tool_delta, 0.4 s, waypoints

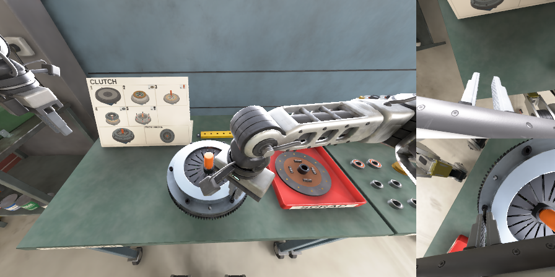R 69 348 154, 0 100 0, -75 0 66, 5. L -419 261 299, 0 100 0, 94 -1 -35, 24. Base. Head 0 45. Camera 494, 0 71 71, 100 0 0

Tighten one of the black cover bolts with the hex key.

R503505501500500391495 L500500500 B500500500
